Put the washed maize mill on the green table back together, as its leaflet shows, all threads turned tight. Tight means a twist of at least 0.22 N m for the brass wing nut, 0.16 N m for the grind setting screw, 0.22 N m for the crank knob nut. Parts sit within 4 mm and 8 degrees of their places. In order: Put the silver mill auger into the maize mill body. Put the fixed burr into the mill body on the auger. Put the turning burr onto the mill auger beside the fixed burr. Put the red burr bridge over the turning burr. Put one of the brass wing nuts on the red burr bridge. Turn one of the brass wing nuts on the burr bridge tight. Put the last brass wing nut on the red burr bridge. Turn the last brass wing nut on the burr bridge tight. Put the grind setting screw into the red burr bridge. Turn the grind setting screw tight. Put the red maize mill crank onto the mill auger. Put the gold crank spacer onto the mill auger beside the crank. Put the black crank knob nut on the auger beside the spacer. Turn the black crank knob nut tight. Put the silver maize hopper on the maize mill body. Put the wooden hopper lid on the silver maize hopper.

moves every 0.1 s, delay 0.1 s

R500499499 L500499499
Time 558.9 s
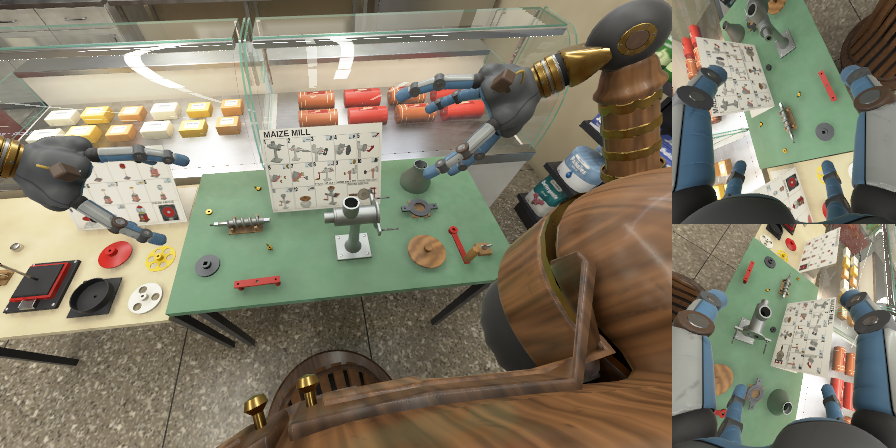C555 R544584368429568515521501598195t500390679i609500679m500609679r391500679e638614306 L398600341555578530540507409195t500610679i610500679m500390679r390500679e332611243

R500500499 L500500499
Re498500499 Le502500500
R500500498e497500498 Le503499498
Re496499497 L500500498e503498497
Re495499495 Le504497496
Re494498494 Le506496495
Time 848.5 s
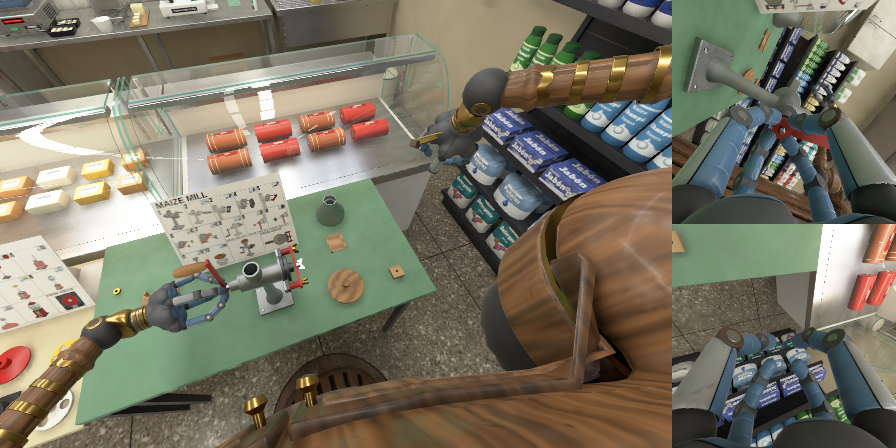C555 R570629404507591541548461578040t500470679i530500679m500529679r471500678e641527314 L411676318590510543461472588021t500521677i524506679m509480676r485492674e345625193

hold
L501499499
L502499499500500500500
L503499500
L504499500
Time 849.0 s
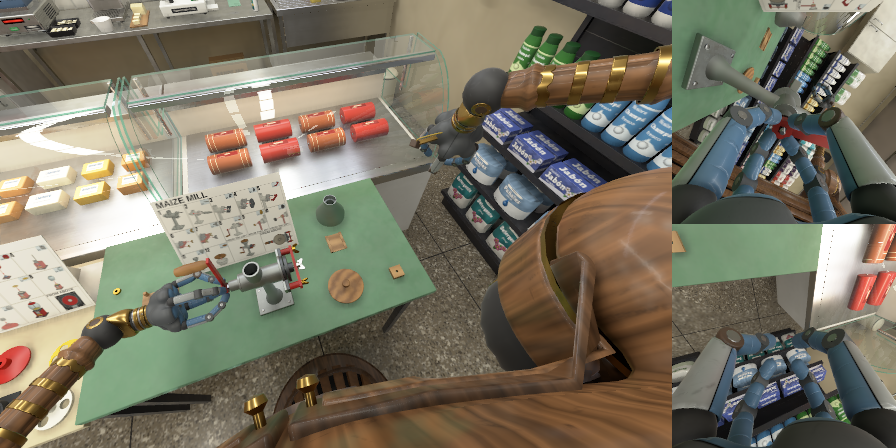C555 R570629404507591541548461578040t500470679i530500679m500529679r471500678e641526314 L412676318590510543460475588021t500521677i524506679m509480676r485492674e344624193

L504499500
L504499500
L504499500
hold
L503499500
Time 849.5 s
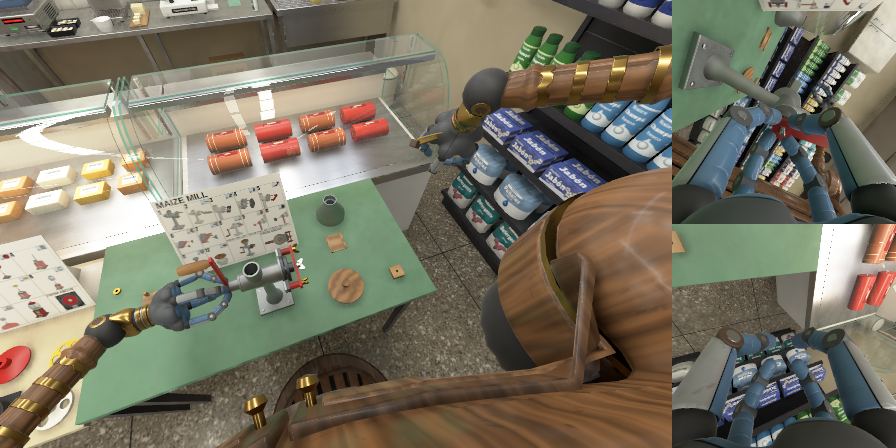C555 R570629404507591541548461578040t500470679i530500679m500529679r471500678e641527314 L413676319590510543460475588021t500521677i524506679m509480676r485492674e345625194

hold
hold
L503499500494500498500
L503498501487500495500
L502498501480500493500
L503499501474500491500
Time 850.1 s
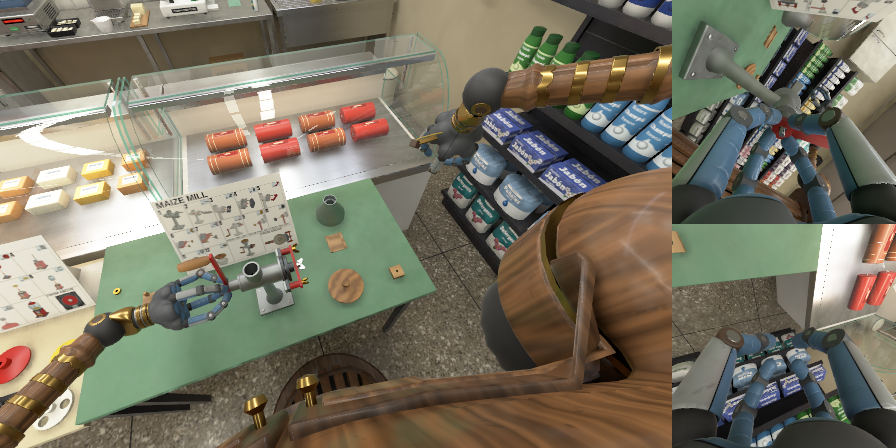C555 R570628404507591541548461578040t500470679i530500679m500529679r471500678e641527315 L413676319590511542459489591021t500521677i524506679m509480676r485491674e342622196

L503499502469500489500
L502499502466500488500
L502499502465500487500
L503500502465500487500
L503500501465501487500
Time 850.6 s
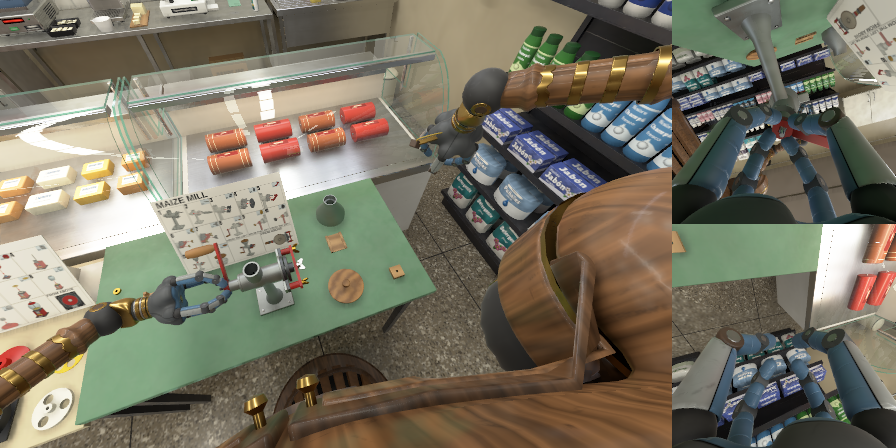C555 R570629404507591541548461578040t500470679i530500679m500529679r471500678e641526314 L413676320593514534464552577021t500521677i524506679m509480676r485492674e332609209

L503500501465501488500
L503500502465500488500
L503501501465500488500
L503501501465500487500e498493531
L503501501465500487500t500475485i462495474m493535475r530507478e502504520
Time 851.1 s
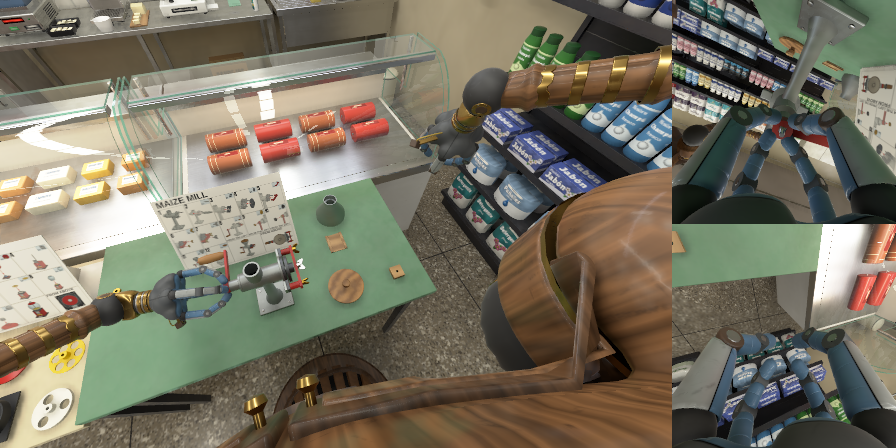C555 R570628404507591541548461578040t500470679i530500679m500529679r471500678e641526314 L413676320596511525483595525021t500521677i524506679m509480676r485492674e326598227

L503501501465500488500e505514508
L503501500465500488500e507519503
L503502500465500487500e507518504
L503502500465500487500e506515505
L504501500465500487500e506516503
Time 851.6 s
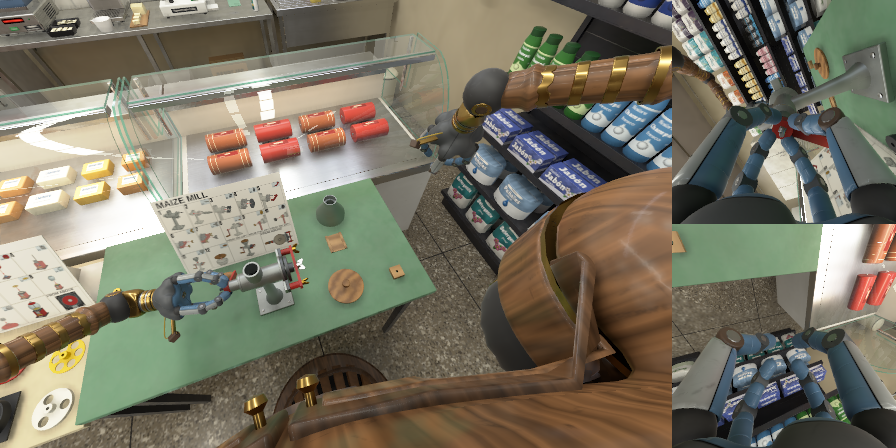C555 R570629404507591541548461578040t500470679i530500679m500529679r471500678e641526314 L413677320598502521507591459021t500521678i524506679m509480676r485492674e328603232

L504501499466500488500e507517500
L504501499469500489500e507516497
L504501499474500491500e505512499
L504500499481500493500e504510498
L503500499488500495500e505512495
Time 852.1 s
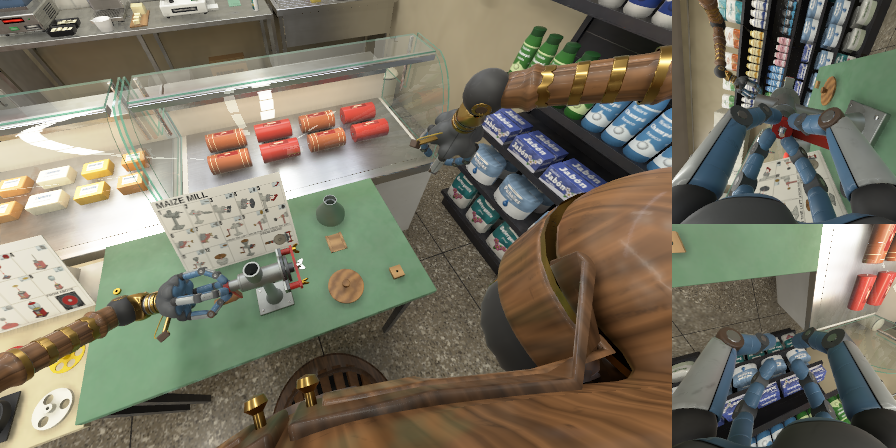C555 R570628404507591541548461578040t500470679i530500679m500529679r471500678e641526314 L413678320597494522522551417021t500521678i524506679m510480676r485491674e331609231

L503500499494500497500
hold
L503499500
hold
Lt500481489i470496482m495527483r523505485
Lt500493497i489498495m498510495r508502496
L502499499t500501500i501500500m500499500r499500500
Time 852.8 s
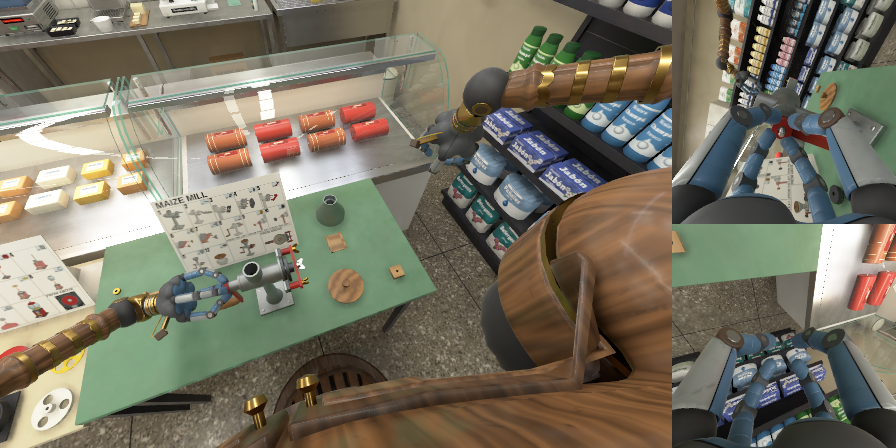C555 R570628404507591541548461578040t500470679i530500679m500529679r471500678e641526314 L413678320597492522524543413021t500521678i524507679m510480676r485491674e332612229

L502499499t500501500
Lt500502500i501500500m499499500r498501500
L501499499i501500500m499498500r498501500
Lt500505499i505498499m498494500r493503501
L497500498t500506500i504496500m495492501r488505503
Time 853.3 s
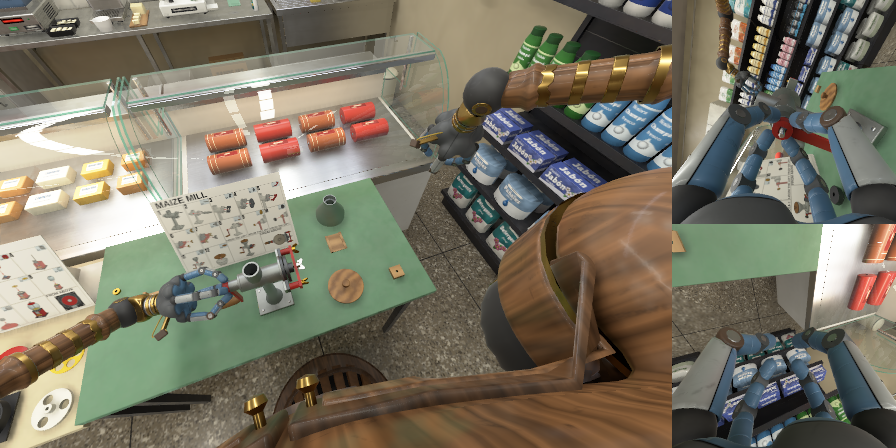C555 R570628404507591541548461578040t500470679i530500679m500529679r471500678e641526314 L413678320597492522524543413028t500524678i527507679m510477677r482490675e332612229

L493500497i503495500m493494502r486506504
L487500495i501496500m493497502r488507504
L483499493t500501501m496499501r494507502
L481499492m498499501r500503501e502503490
L482499492i500499500m499499500r503501500e505510485
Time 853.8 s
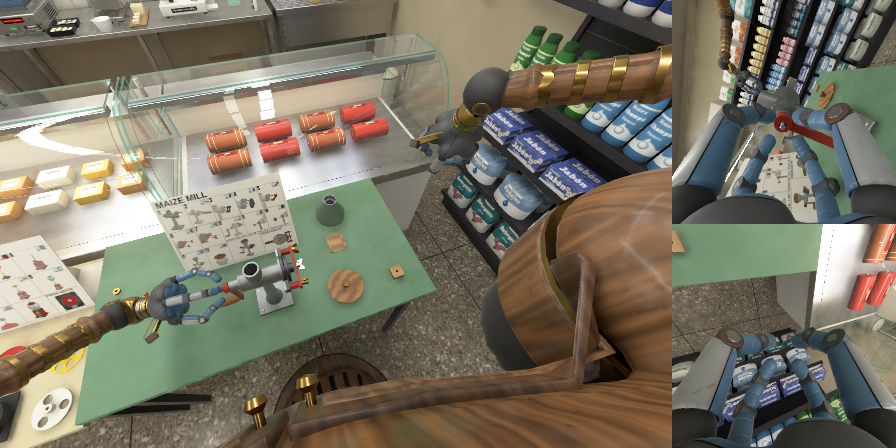C555 R570628404507591541548461578040t500470679i530500679m500529679r471500678e641526314 L407678317597492523524543413041t500530679i531501679m501470679r466500679e331610227

L489500494e503506492
Lm499500500e501502499
hold
hold
hold
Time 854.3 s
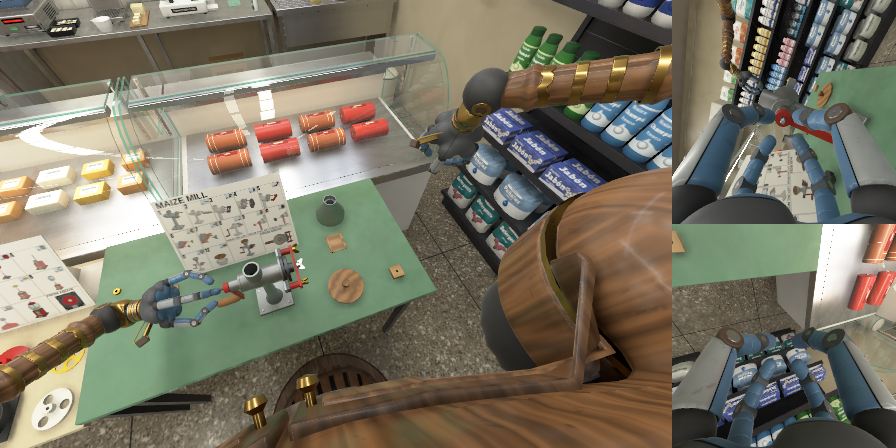C555 R570629404507591541548461578040t500470679i530500679m500529679r471500678e641526314 L403678316597492523524543413041t500531679i531500679m500469679r469500679e332613223

hold
Lt500504501i506500502m500496501r494500502
Lt500523506i526500507m500477506r466500507
Lt500551507i572500502m500449507r433500504
Lt500564501i595500485m500433500r402500481
Lt500550494i584500472m500444493r420500473
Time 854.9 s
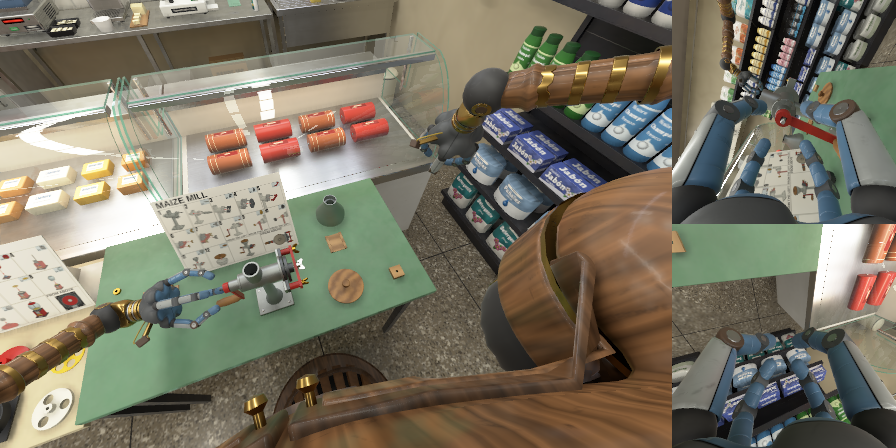C555 R570629404507591541548461578040t500470679i530500679m500529679r471500678e641526314 L403678316597492523524543413091t500556686i561500686m500446685r436500687e332613223

Lt500531492m500468492
Li521500485r482500487
Lr493500494
hold
Lt500499500
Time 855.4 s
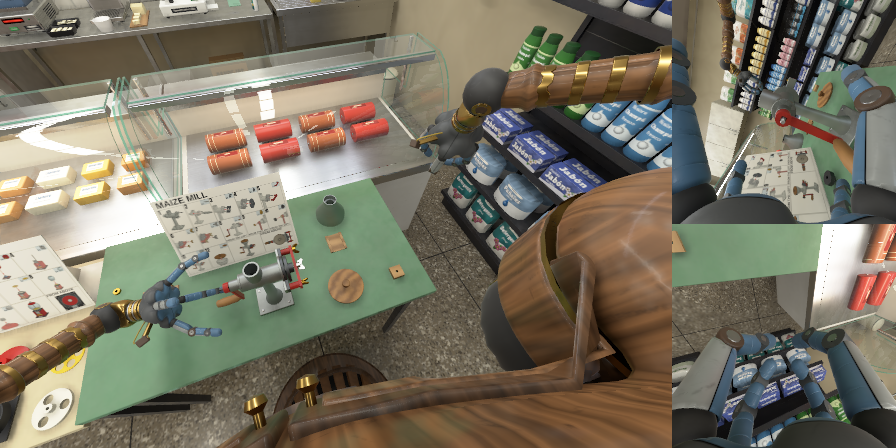C555 R570629404507591541548461578040t500470679i530500679m500529679r471500678e641526314 L403678316597492523524543413195t500611679i645500658m500391679r356500659e332613223

L498498499502500501500t500491500m500506500
L494497498505500502500t500486500m500511500
L487498496511499505500t500488500m500512500
L479500493518499509500t500491500m500511500
L470503493525500514500t500494500m500511500
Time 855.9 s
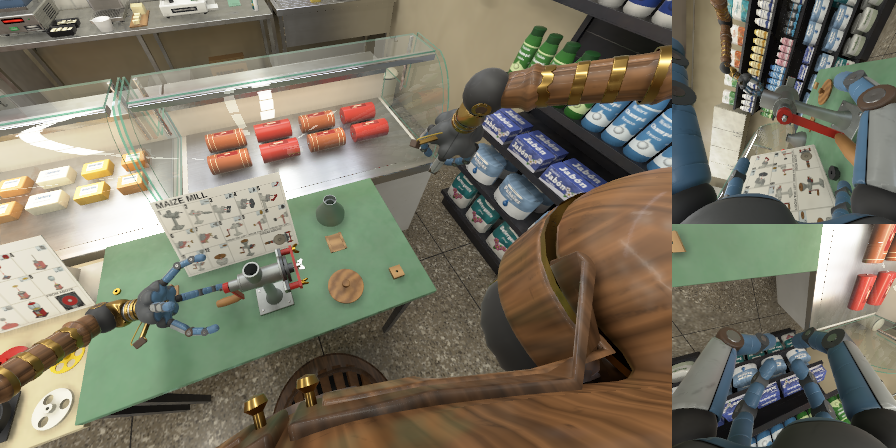C555 R570629404507591541548461578040t500470679i530500679m500529679r471500678e641526314 L400677315597494523522552417177t500598679i646500657m500402679r354500658e332612221

L463507495529501518500t500495500m500511500
L458511498530502521500t500495500m500511500
L457513501528504523500t500493500m500511500
L456513503525506525500t500492500m500512500
L457512505522507525500t500492500m500512500
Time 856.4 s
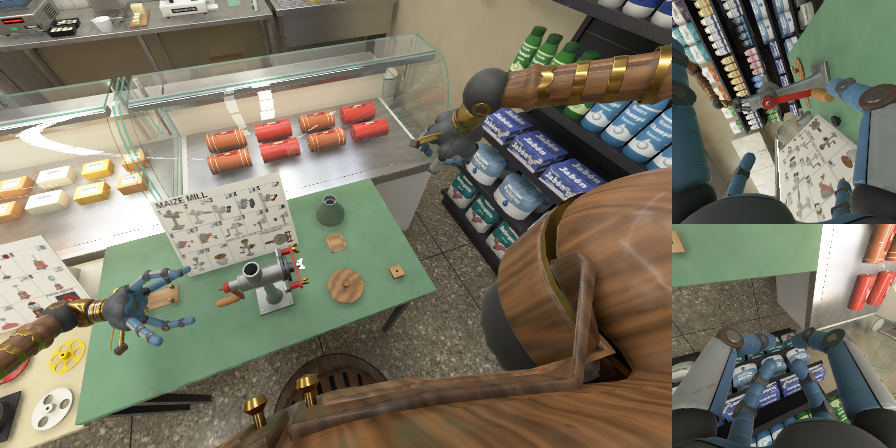C555 R570629404507591541548461578040t500470679i530500679m500529679r471500678e641526314 L379683314596517522494590456150t500588679i646500657m500418679r354500658e331609217

L458511506519509525500t500492500m500512500
L459511507517510526500t500492500m500512500
L460510508515509527500t500492500m500512500
L462509508513507527500t500492500m500512500
L466508507512505527500t500491500m500512500
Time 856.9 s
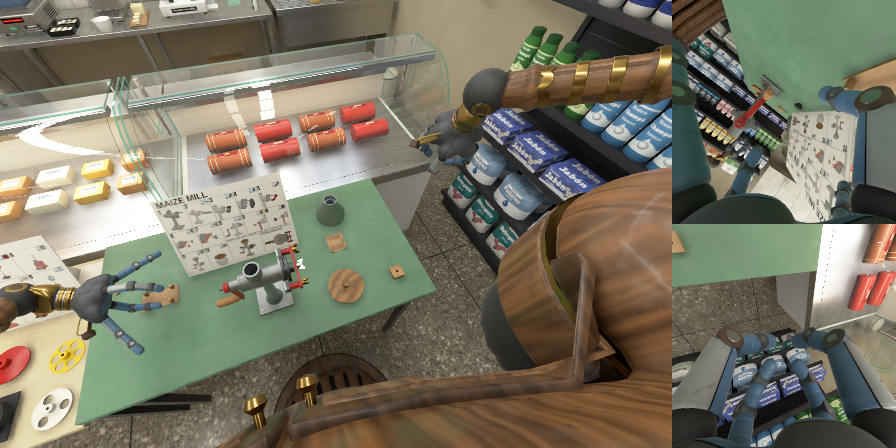C555 R570629404507591541548461578040t500470679i530500679m500529679r471500678e641526314 L355691317582553519446584496118t500575679i646500657m500437679r354500658e327599220

L471507505511503527500t500488500m500512500
L473506505509502527500t500488500m500513497e495476487
L472507506508503527500t500488500m500513492e495475494
L470508508506505527500t500488500m500511489e494471505
L468509509503507528500t500487499m500511487
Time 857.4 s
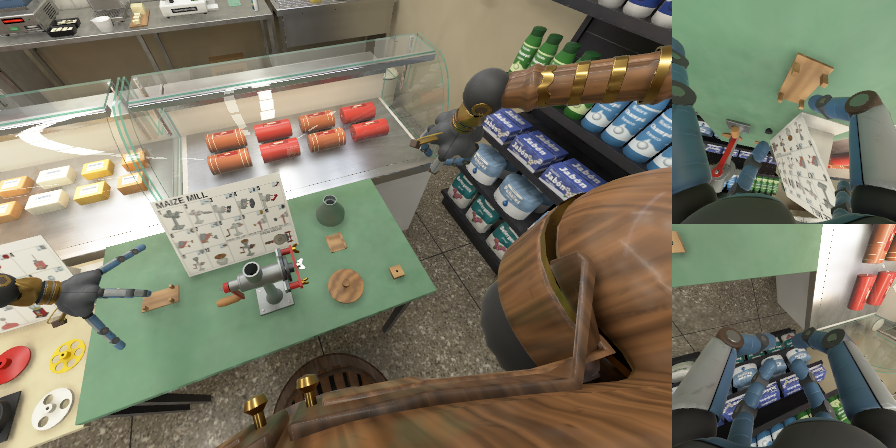C555 R570628404507591541548461578040t500470679i530500679m500529679r471500678e641526314 L336697322549583527413547516082t500558679i646500657m500456676r354500658e323586216

L465510511500510527500t500487494m500511492
L462511512498514525500t500488489m500504496
L459513513494517522500t500489487m500503499
L456515514491518519500t500489490m500503499
L460517513489519514500t500492497i499500501m500504498
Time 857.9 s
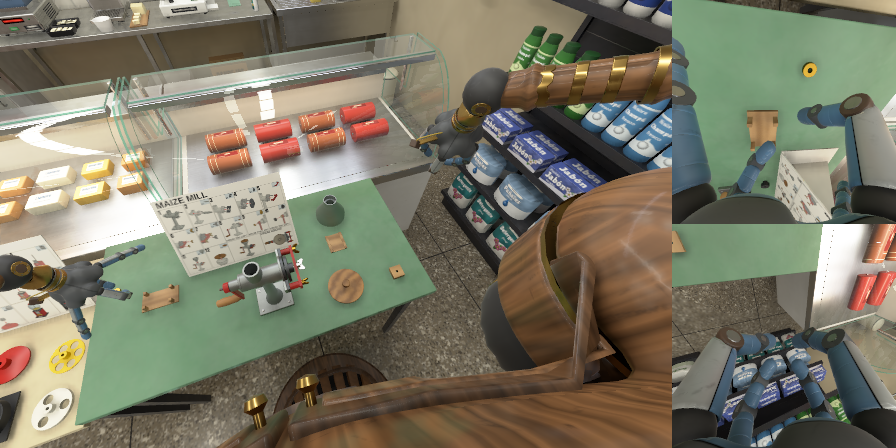C555 R570629404507591541548461578040t500470679i530500679m500529679r471500678e641526314 L313704328512597519408504539048t500537668i646500657m500469663r354500658e321573232

L468517510489518508500t500496501i495500504m500512493r505500504
L478515507491514505500t500505502i500499500m500501500r500499500
L488511503494510503500t500502498i501500499r499500499
L496507500497506502500t500499497
Lt500496498
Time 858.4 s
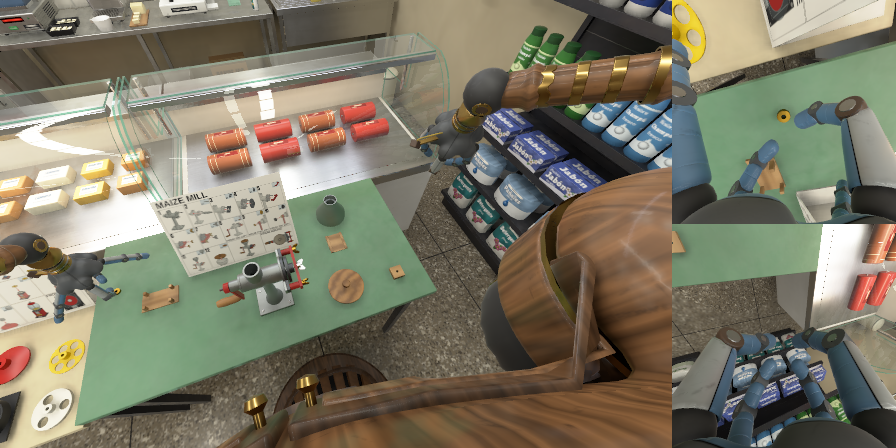C555 R570629403507591541548461578040t500470679i530500679m500529679r471500678e642526313 L297712332501600501424500565039t500533665i645500659m500474661r355500658e325580252

Lt500496499
L501499499500500501500t500494496i497500503m500509495r503500503
Lt500499500i501500500m500500501r499500500
Lm500498501
Lr499500499
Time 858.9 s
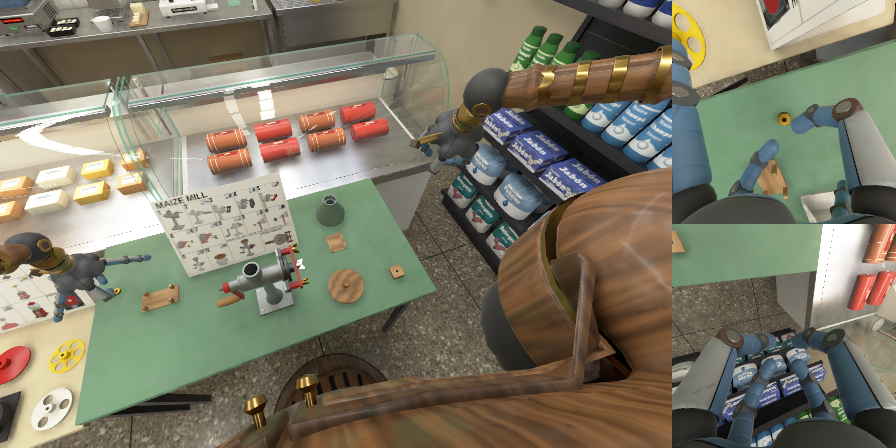C555 R570628404507591541548461578040t500470679i530500679m500529679r471500678e641526314 L297713332500600500425500567029t500526661i645500659m500477660r355500658e326580253

L501500499
L500505499
L500510499
L501513500r498500498
L501514500
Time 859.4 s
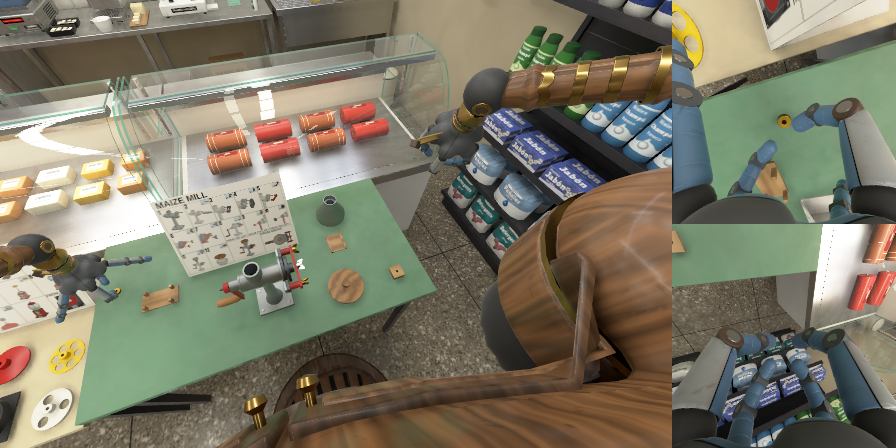C555 R570628404507591541548461578040t500470679i530500679m500529679r471500678e641526314 L297716332500600500425500566036t500528663i645500658m500472663r356500659e326582254

L500514499e505517503
L500511498e504518501
L501508498e503516501
L500506499e503513500
L501504499r497500497
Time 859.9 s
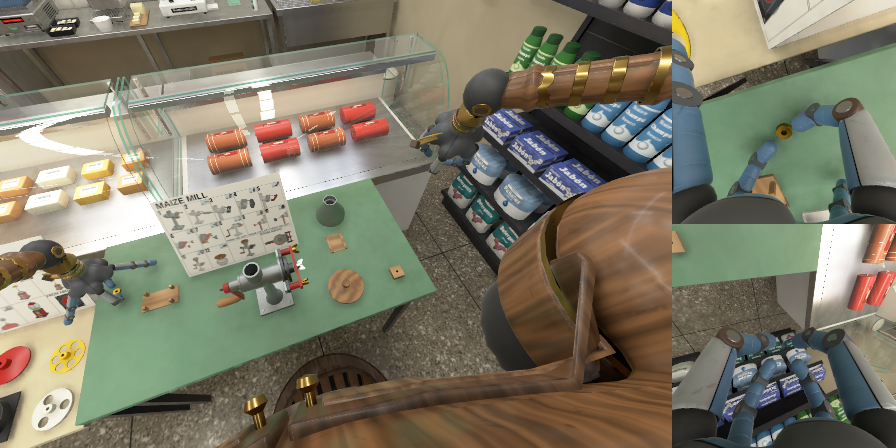C555 R570629403507591541548461578040t500470679i530500679m500529679r471500678e641526314 L297723332500600500425500567036t500528663i645500659m500472663r356500660e328590254

L501502499
L500501500
hold
hold
Lt500498501m500502501r498500498
